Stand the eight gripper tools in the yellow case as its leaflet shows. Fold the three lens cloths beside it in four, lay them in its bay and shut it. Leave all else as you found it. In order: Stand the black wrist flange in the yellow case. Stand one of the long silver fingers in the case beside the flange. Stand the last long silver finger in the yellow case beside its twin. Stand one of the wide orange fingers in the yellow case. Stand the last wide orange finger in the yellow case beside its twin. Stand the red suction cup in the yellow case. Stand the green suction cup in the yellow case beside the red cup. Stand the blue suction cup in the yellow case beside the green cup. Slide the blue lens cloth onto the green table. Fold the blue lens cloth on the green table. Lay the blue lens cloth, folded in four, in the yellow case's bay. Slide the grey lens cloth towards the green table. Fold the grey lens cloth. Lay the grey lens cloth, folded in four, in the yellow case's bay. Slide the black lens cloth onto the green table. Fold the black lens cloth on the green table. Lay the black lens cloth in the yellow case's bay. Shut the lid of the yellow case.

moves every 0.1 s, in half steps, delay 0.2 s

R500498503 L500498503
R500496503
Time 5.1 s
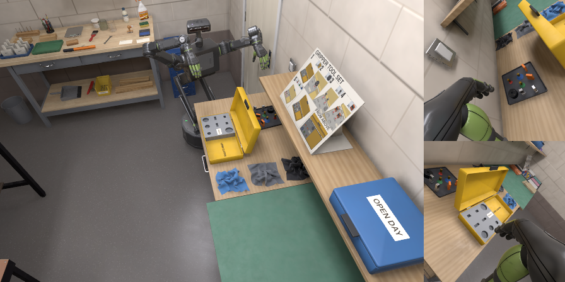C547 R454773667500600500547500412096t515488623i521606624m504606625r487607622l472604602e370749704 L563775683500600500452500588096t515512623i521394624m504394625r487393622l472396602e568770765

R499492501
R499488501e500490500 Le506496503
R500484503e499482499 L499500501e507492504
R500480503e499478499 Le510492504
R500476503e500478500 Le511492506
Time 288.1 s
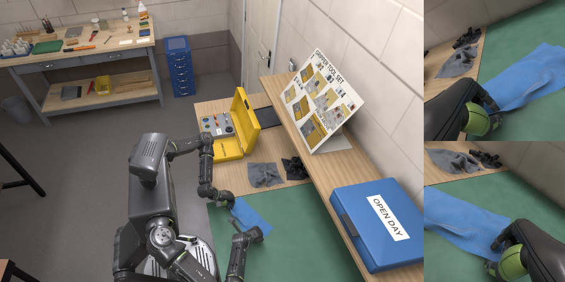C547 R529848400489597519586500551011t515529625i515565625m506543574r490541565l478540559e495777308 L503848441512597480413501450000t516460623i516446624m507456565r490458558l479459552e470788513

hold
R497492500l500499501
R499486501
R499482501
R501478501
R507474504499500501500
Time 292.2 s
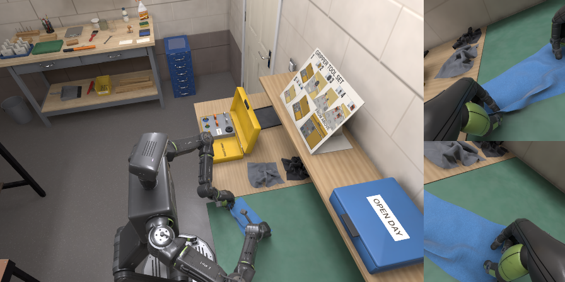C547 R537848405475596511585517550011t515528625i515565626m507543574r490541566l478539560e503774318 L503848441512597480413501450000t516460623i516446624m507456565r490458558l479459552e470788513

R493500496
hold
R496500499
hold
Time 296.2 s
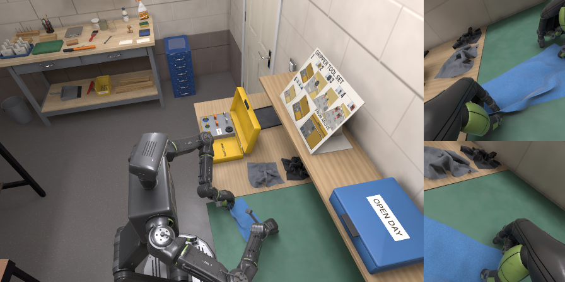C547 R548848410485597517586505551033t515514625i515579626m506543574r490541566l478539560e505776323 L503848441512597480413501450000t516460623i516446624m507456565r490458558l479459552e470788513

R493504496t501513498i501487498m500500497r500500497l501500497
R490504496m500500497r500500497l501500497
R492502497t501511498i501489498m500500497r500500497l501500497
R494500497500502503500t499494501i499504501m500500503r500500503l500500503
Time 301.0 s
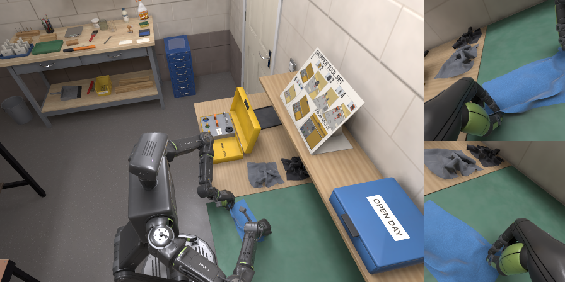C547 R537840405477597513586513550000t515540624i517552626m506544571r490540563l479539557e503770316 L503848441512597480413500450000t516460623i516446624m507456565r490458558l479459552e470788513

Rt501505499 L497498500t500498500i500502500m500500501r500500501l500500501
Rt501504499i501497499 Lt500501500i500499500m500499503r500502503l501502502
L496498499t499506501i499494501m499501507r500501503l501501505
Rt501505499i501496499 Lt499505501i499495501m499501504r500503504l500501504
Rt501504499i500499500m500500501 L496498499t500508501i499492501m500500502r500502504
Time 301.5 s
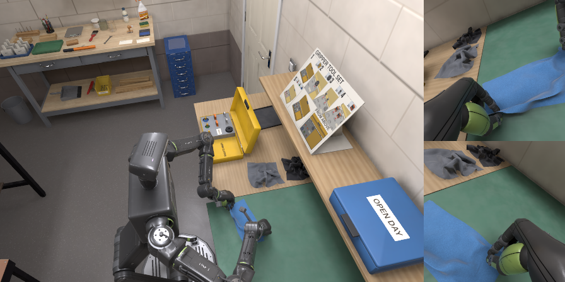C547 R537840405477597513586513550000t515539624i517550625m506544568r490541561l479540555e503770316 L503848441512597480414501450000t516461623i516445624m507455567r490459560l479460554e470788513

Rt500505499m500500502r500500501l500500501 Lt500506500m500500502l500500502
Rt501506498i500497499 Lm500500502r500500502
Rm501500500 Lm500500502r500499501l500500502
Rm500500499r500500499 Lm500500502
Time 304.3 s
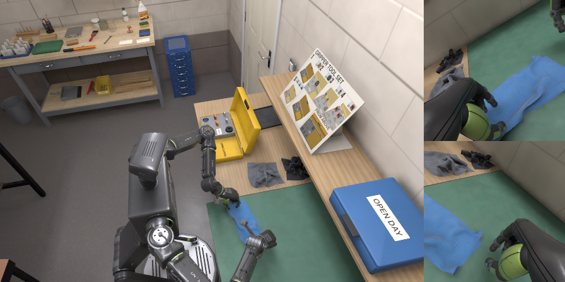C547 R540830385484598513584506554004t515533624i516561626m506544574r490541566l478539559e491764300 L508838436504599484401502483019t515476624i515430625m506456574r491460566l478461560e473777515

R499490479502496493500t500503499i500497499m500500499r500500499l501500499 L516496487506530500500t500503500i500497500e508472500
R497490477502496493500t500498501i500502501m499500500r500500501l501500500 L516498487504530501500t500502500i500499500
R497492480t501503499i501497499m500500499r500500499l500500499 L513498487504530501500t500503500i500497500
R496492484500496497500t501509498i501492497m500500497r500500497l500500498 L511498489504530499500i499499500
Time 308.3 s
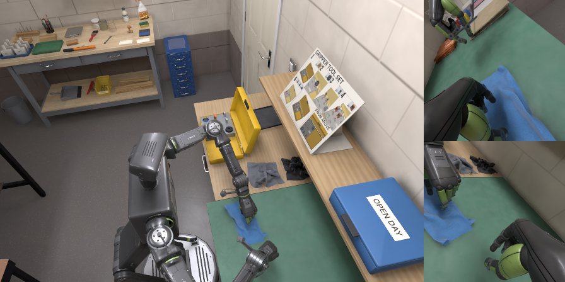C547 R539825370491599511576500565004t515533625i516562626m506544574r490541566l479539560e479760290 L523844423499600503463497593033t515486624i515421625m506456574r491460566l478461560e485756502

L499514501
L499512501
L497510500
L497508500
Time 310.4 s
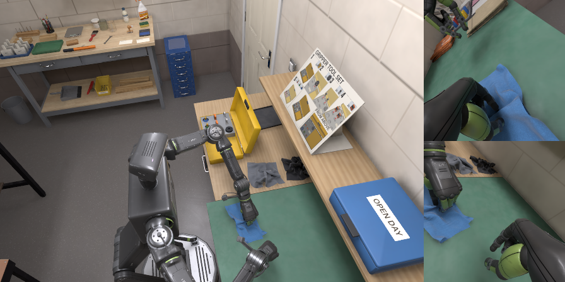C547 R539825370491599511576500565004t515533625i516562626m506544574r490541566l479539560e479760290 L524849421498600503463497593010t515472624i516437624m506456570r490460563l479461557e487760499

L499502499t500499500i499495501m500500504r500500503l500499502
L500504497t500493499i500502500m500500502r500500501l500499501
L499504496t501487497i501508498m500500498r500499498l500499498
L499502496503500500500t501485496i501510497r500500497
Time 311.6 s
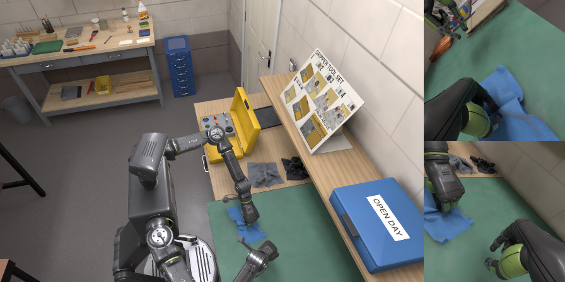C547 R539825370491599511576500565004t515533625i516562626m506544574r490541566l479539560e479760290 L525850419498600504463496593000t516460622i517445623m507456565r491460558l479460553e488760497

L499502496501500501500
L499502496m500499499r500499499
hold
L499502499r500498499
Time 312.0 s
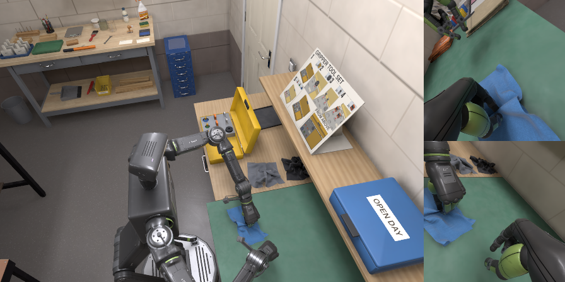C547 R539825370491599511576500565004t515533625i516562626m506544574r490541566l479539560e479760290 L526850418498600505463495593000t516461622i517445623m507455563r490459557l478459551e488760495

hold
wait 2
L496500501
L496496501e500494500
L497490500499500499500e500488500
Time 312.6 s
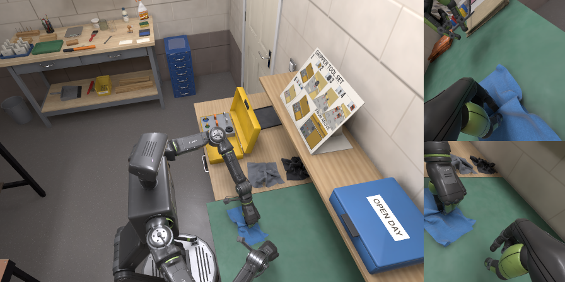C547 R539825370491599511576500565004t515533625i516562626m506544574r490541566l479539560e479760290 L526850417498600505463495593000t516461622i517445623m507455563r490457556l478459551e488761495

L497486500i501507498
L499482501
L497480503t501491497
L496476501497500500500
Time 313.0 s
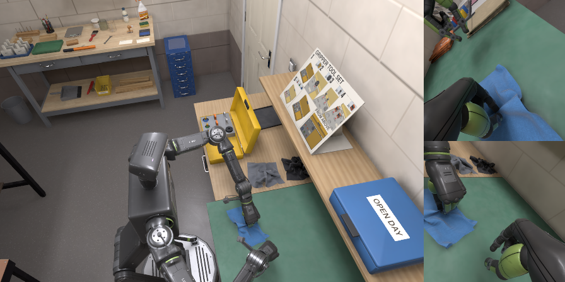C547 R539825369491599511576500565004t515533625i516562626m506544574r490541566l479539560e479760290 L526848417498600504463495593000t516461622i517446623m507455563r490457556l478459551e488758495

L497478500t501490497i501507497
L499478501499500499500
L499478501499500499500i501508497
L497478503
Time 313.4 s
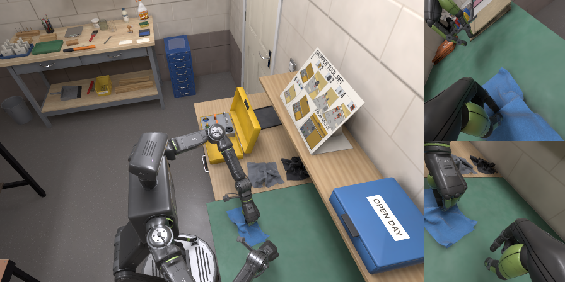C547 R539825370491599511576500565004t515533625i516562626m506544574r490541566l479539560e479760290 L526844417498600503463497593000t516460623i516446624m507455563r490457556l478459551e488756497

L496480501497500500500
L497480500
L499484501
L499488501
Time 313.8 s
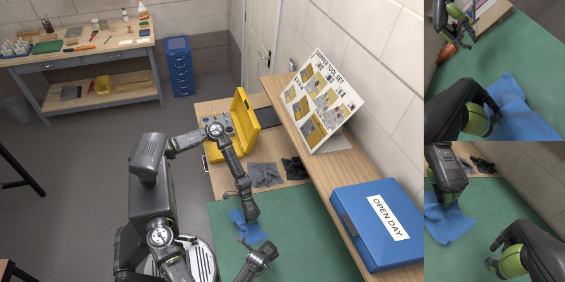C547 R539825369491599511576500565004t515533625i516562626m506544574r490541566l479539560e479760290 L526839417499600502463498593000t516460623i516445624m507455563r490457556l478459551e487754499

L497492503
hold
hold
L497498500
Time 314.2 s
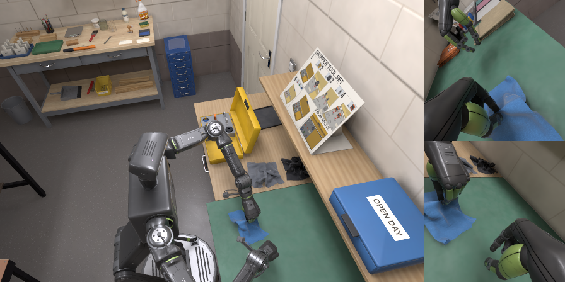C547 R539825369491599511576500565004t515533625i516562626m506544574r490541566l479539560e479760290 L526837418499600502463498593000t516460623i516445624m507455563r490457556l478459551e487754499

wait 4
L497494500
L497488500499500499500
L497480503
L497476503e497482503
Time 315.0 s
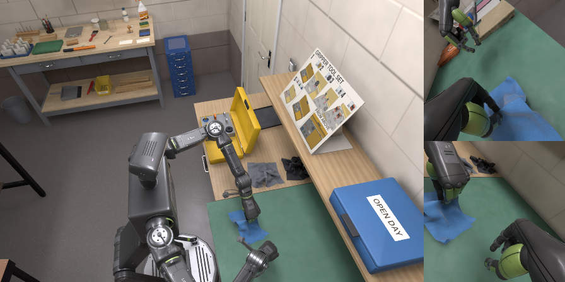C547 R539825369491599511576500565004t515533625i516562626m506544574r490541566l479539560e479760290 L526836417499600501463498593000t516460623i516445624m507455563r490457556l478459551e487753499

L499472501
L497470500
L499468501499500499500t501490497
L497468503
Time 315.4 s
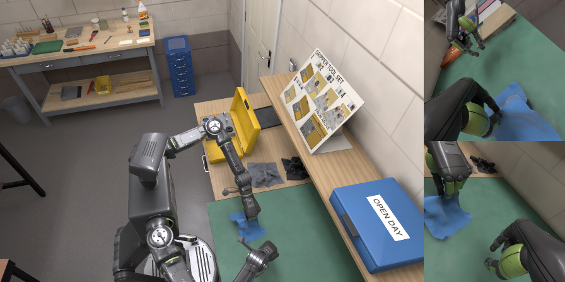C547 R539825369491599511576500565004t515533625i516562626m506544574r490541566l479539560e479760290 L526831417499600501463499593000t516460623i516445624m507455563r490457556l478459551e486749500

L496466504
L497466506i502509497
L497468508497498500500
L496470510497496500500
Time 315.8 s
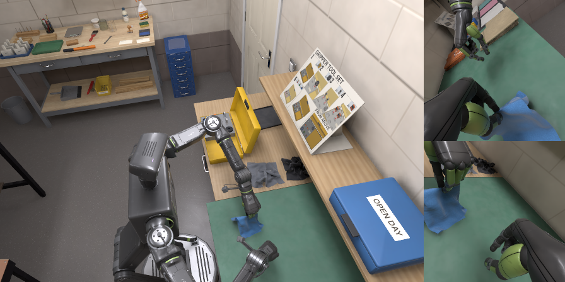C547 R539825370491599511576500565004t515533625i516562626m506544574r490541566l479539560e479760290 L526824418500600501463500593000t516459623i516445624m507455563r490457556l478459551e484746502

L494472514500492500500t501490496i501510496e491472506
L494472517500492500500
L496472518500492500500
L493474518500492500500
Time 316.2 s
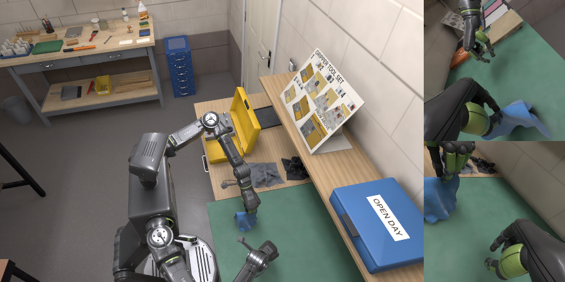C547 R539825370491599511576500565004t515533625i516562626m506544574r490541566l479539560e479760290 L525818421500600500458500591000t516460623i516445624m507455563r490457556l478459551e482741505

L494476517500492500500
L496480516500494500500
L497486511500496500500
L496490507500496500500
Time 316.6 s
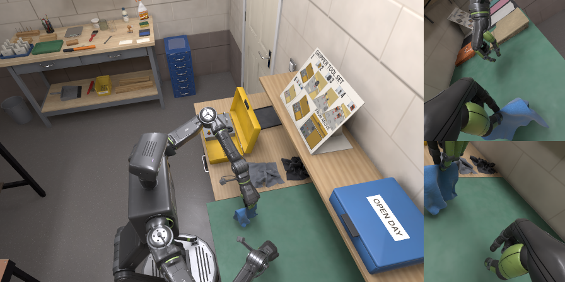C547 R539825370491599511576500565004t515533625i516562626m506544574r490541566l479539560e479760290 L525813424500600500453500588000t516460623i516445624m507455563r490457556l478459551e479737508

hold
L497496503
hold
hold
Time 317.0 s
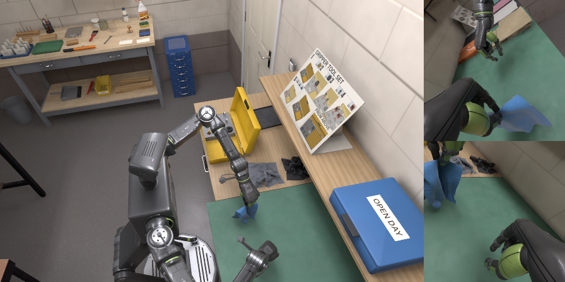C547 R539825369491599511576500565004t515533625i516562626m506544574r490541566l479539560e479760290 L524812425500600500452500587000t516460623i516445624m507455563r490457556l478459551e478736508

hold
hold
hold
hold
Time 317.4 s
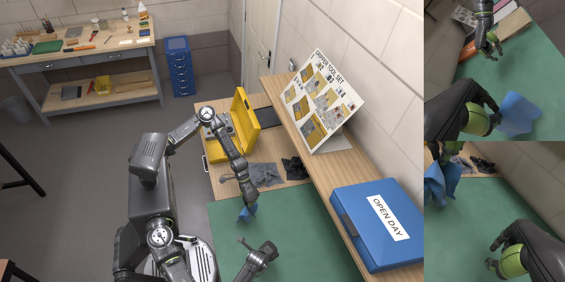C547 R539825370491599511576500565004t515533625i516562626m506544574r490541566l479539560e479760290 L524812425500600500452500587000t516460623i516445624m507455563r490457556l478459551e478736508

hold
hold
hold
hold
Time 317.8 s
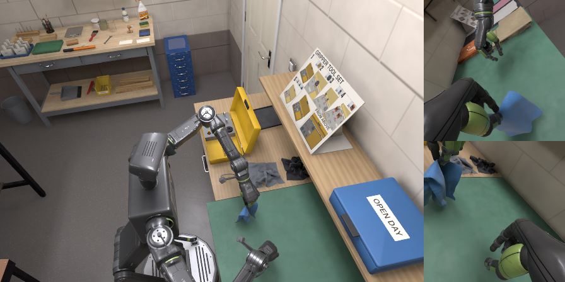C547 R539825370491599511576500565004t515533625i516562626m506544574r490541566l479539560e479760290 L524812425500600500452500587000t516460623i516445624m507455563r490457556l478459551e478736508

L497500506
L494504511500502500500
L491508517500504500500
L490508521500504500500
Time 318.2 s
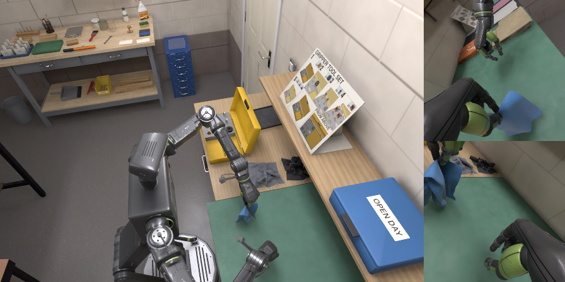C547 R539825369491599511576500565004t515533625i516562626m506544574r490541566l479539560e479760290 L524813426500600500452500588000t516460623i516445624m507455563r490457556l478459551e478737509

L491512525500504500500
L490514530500504500500
L488516531500504500500
L488514531500506500500e487510518
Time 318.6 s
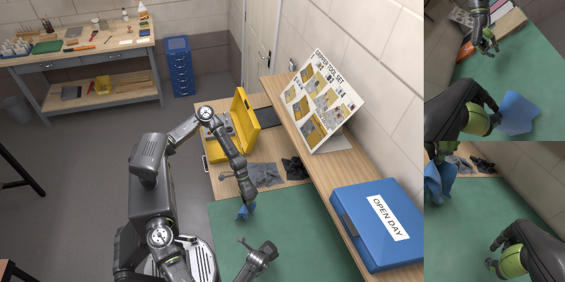C547 R539825370491599511576500565004t515533625i516562626m506544574r490541566l479539560e479760290 L523816431500600500455500589000t516460623i516445624m507455563r490457556l478459551e475740514

L487516532500506500500e486512520
L488516531500506500500
L488516531500504500500
L490514532500504500500
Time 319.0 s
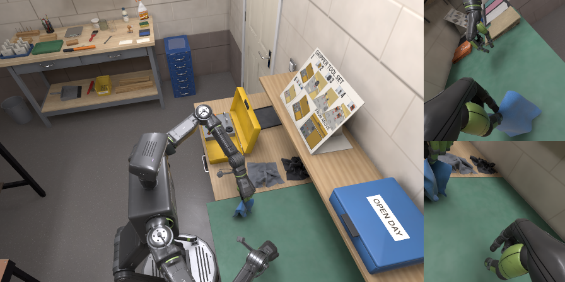C547 R539825370491599511576500565004t515533625i516562626m506544574r490541566l479539560e479760290 L520820437500600500459500591000t516460623i516445624m507455563r490457556l478459551e472743519

L487516532500504500500
L488516531500504500500
L488516531
L490516530500502500500
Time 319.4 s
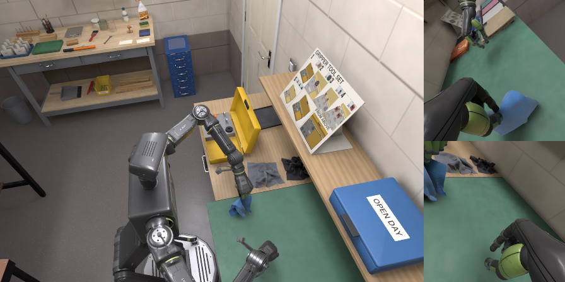C547 R539825370491599511576500565004t515533625i516562626m506544574r490541566l479539560e479760290 L518823444500600500461500592000t516460623i516445624m507455563r490457556l478459551e468748523

L488516528
L488516528500502500500
L488516531
L490516532500502500500
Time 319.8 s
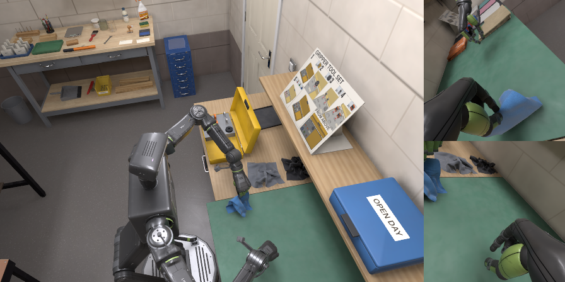C547 R539825370491599511576500565004t515533625i516562626m506544574r490541566l479539560e479760290 L516827450500600500463500593000t516460623i516445624m507455563r490457556l478459551e464751527

L488516531e486506511
Re501500501 L490516530501502499500e483506511
L490518530e480514514
L485520531501502501500e480518514
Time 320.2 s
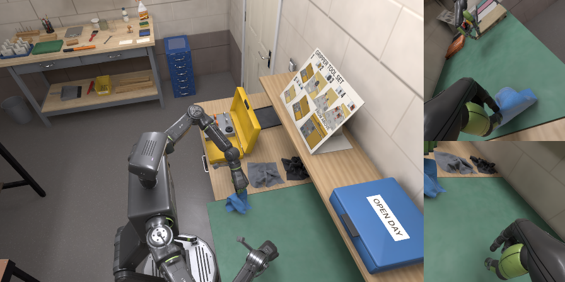C547 R539824370491599511576500565004t515533625i516562626m506544574r490541566l479539560e480759291 L515831457500600500464500593000t516460623i516445624m507455563r490457556l478459551e460753530

L488510531500502500500e483512511
L491514531e480512514
L491516531500502500500e483512511
L488512531e480508511
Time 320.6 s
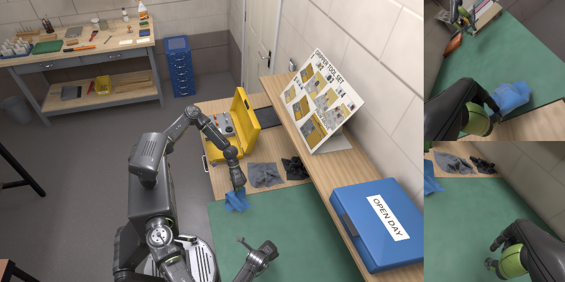C547 R539824370491599511576500565004t515533625i516562626m506544574r490541566l479539560e479759291 L512835464500600500465500594000t516460623i516445624m507455563r490457556l478459551e455756533

L487510532
L490510532
L491510534500502500500
L491508534
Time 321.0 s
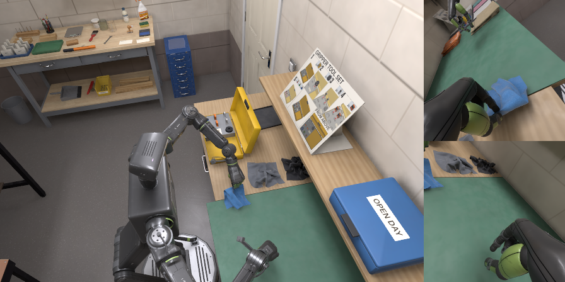C547 R539825370491599511576500565004t515533625i516562626m506544574r490541566l479539560e479760290 L510838471500600500466500594000t516460623i516445624m507455563r490457556l478459551e450758536

L491508534
L491506534
L490508532
L490506532500502500500
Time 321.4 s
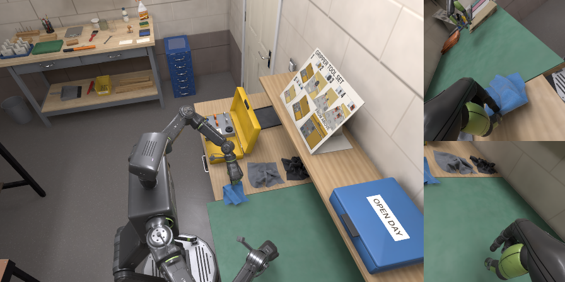C547 R539825370491599511576500565004t515533625i516562626m506544574r490541566l479539560e479760290 L509840478500600500467500594000t516460623i516445624m507455563r490457556l478459551e445760538

L493504530
L493504524
L496504518
L496502513
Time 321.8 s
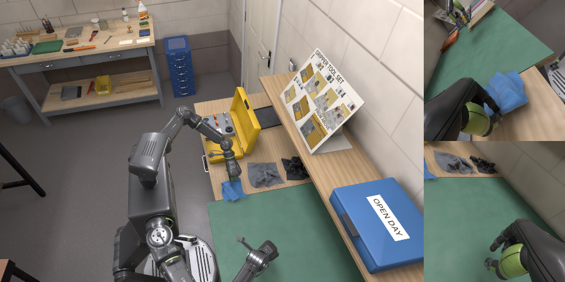C547 R539825370491599511576500565004t515533625i516562626m506544574r490541566l479539560e479760290 L507842484500600500468500595000t516460623i516445624m507455563r490457556l478459551e441762539

hold
hold
hold
hold
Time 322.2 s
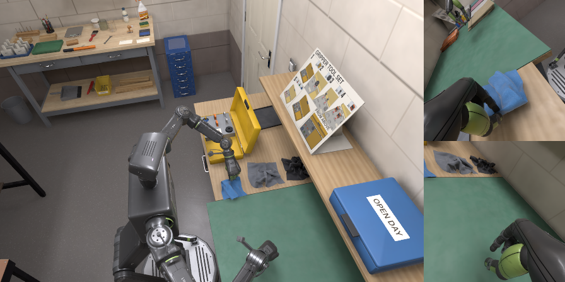C547 R539825370491599511576500565004t515533625i516562626m506544574r490541566l479539560e479760291 L507842486500600500468500595000t516460623i516445624m507455563r490457556l478459551e441762540

hold
L499498499
hold
L499498499
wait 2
L499496504
L496494510
L494492517500500497500e490490504
L494490520e490490504
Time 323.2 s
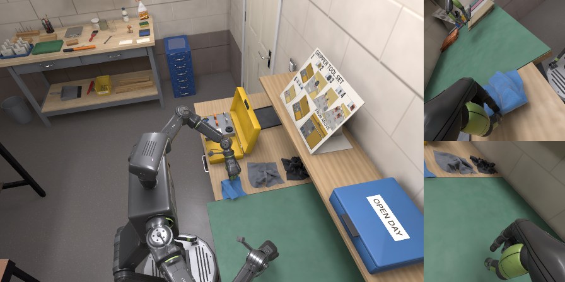C547 R539825370491599511576500565004t515533625i516562626m506544574r490541566l479539560e479760291 L507842487500600500468500595000t516460623i516445624m507455563r490457556l478459551e440762540

L494490525500502497500
L493490530501502496500
L494488531
L493488530501502499500
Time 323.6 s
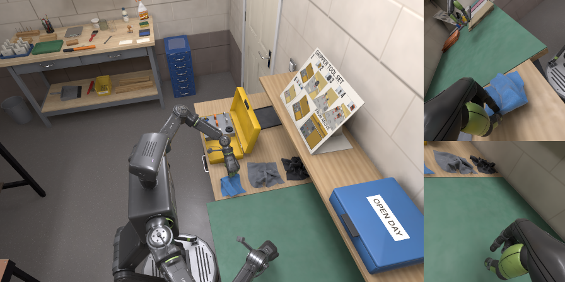C547 R539825370491599511576500565004t515533625i516562626m506544574r490541566l479539560e479760290 L506840492503600500468501595000t516460623i516445624m507455563r490457556l478459551e436761541

L494488531503502497500
L493488530501500496500
L493488530501500496500
L493488530
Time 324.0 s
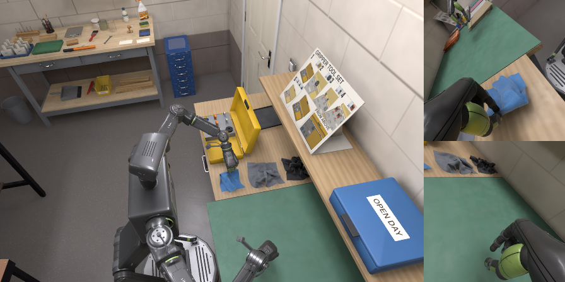C547 R539825370491599511576500565004t515533625i516562626m506544574r490541566l479539560e479760290 L505838499505600501469500595000t516460623i516445624m507455563r490457556l478459551e432760542

L493488530500502497500
L493488530501502496500
L493490530
L494490531501500496500
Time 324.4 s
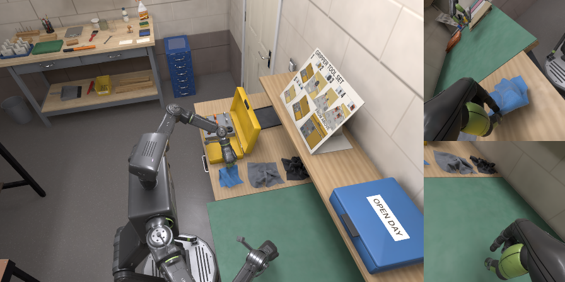C547 R539825370491599511576500565004t515533625i516562626m506544574r490541566l479539560e479760290 L503836506507600502470500595000t516460623i516445624m507455563r490457556l478459551e427760543

L494490531501502496500
L494490531
L493492530501502499500
L493494530
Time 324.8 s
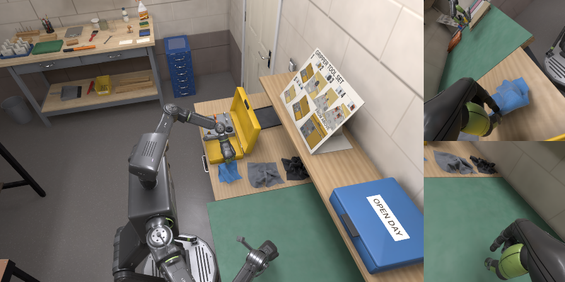C547 R539825370491599511576500565004t515533625i516562626m506544574r490541566l479539560e479760290 L502834513510599503471500596000t516460623i516445624m507455563r490457556l478459551e424760543

L493494532503502497500
L493494532
L494496531e499492501
L494496531503502500500
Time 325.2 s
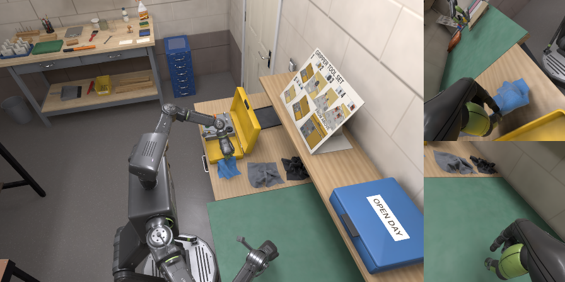C547 R539825370491599511576500565004t515533625i516562626m506544574r490541566l479539560e479760290 L501833520511599504472499596000t516460623i516445624m507455563r490457556l478459551e422760544

L495494530503502497500
L494498531503502497500
L493498532
L491498531504500499500
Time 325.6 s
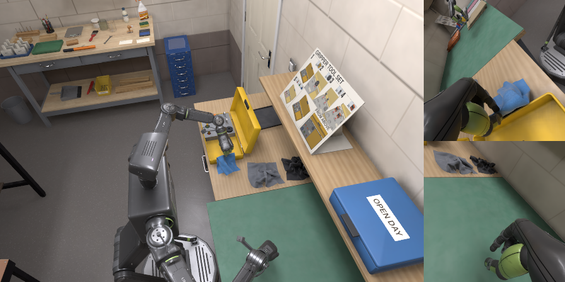C547 R539825370491599511576500565004t515533625i516562626m506544574r490541566l479539560e480760291 L500833527513599505473498596000t516460623i516445624m507455563r490457556l478459551e421759544

L493500530
L494500531501502499500
L495502530501502499500
L494504528503502497500
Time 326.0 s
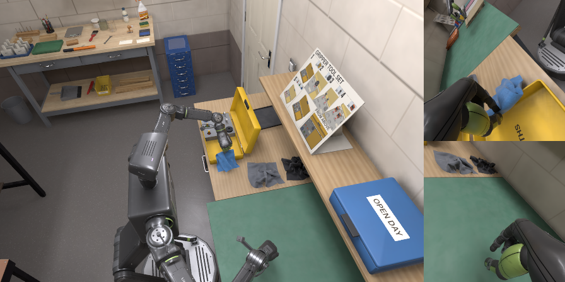C547 R539825370491599511576500565004t515533625i516562626m506544574r490541566l479539560e480760291 L499833534514599507474497597000t516460623i516445624m507455563r490457556l478459551e420759544

L493506530
L493506530503500500500
L494508528
L494508528503502500500
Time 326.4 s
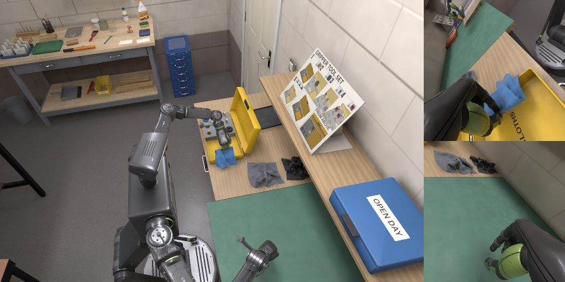C547 R539825370491599511576500565004t515533625i516562626m506544574r490541566l479539560e480760291 L498835541515599508475496597000t516460623i516445624m507455563r490457556l478459551e421760544

L494508528
L493510527503500500500
L494510528
L494510528501502499500
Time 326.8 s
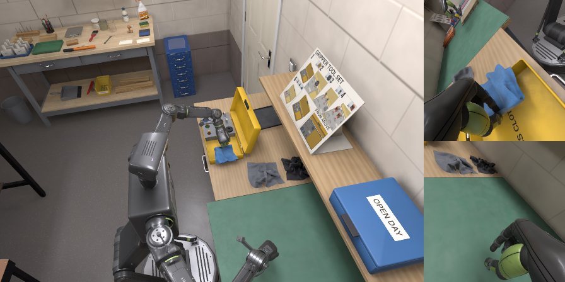C547 R539825370491599511576500565004t515533625i516562626m506544574r490541566l479539560e480760291 L497837547514598509475494597000t516460623i516445624m507455563r490457556l478459551e422761544

L491510528503502500500
L491510528
L494510528
L494512528501502499500
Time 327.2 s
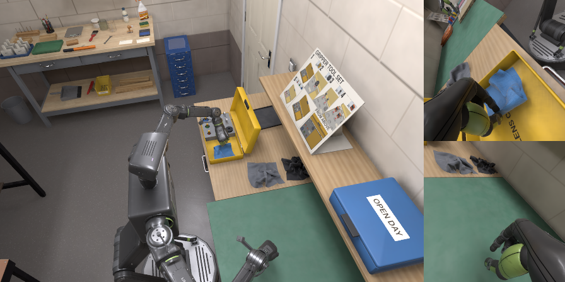C547 R539824370491599511576500565004t515533625i516562626m506544574r490541566l479539560e480760291 L496840554515598511476493597000t516460623i516445624m507455563r490457556l478459551e424762543

L493512527
L493510527
L493510527503500500500e524504499
L493510527
